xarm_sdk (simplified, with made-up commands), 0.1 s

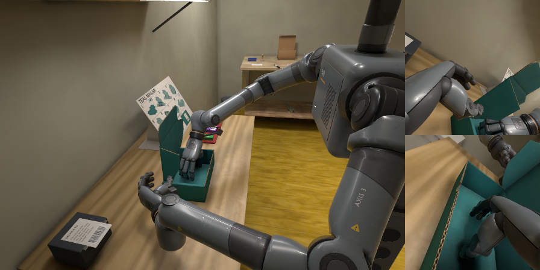R 548 -58 898, 1 1 -100, 23 97 1, 76, tips 16 0 124, 28 91 125, 6 94 124, -17 93 121. L 609 146 1017, 3 -99 -12, -100 -3 -1, 46, tips 17 -16 123, 26 -78 124, 6 -78 124, -15 -78 121. Base. Camera 318 685 1506, 22 -85 -49, -97 -22 -4
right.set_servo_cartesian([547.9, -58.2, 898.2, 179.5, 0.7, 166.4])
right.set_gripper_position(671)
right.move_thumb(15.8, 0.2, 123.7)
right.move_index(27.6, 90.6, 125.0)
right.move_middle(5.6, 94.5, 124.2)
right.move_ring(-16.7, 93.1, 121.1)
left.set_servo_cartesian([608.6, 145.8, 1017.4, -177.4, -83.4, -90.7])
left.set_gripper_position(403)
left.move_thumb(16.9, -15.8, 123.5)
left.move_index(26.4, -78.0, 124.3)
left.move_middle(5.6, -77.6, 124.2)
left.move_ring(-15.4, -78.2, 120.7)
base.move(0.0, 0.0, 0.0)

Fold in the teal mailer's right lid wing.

right.set_servo_cartesian([546.3, -60.6, 883.3, 180.1, 0.1, 166.6])
right.set_gripper_position(540)
right.move_thumb(16.8, 9.1, 123.7)
right.move_index(27.6, 87.8, 125.2)
right.move_middle(5.6, 91.6, 124.5)
right.move_ring(-17.1, 93.2, 121.1)
left.set_servo_cartesian([611.8, 144.5, 1015.7, -178.6, -83.4, -89.5])
left.set_gripper_position(404)
left.move_thumb(16.9, -15.4, 123.5)
left.move_index(26.0, -78.0, 124.3)
left.move_middle(5.6, -77.2, 124.1)
left.move_ring(-15.0, -78.3, 120.7)
base.move(-0.1, 0.0, 0.0)
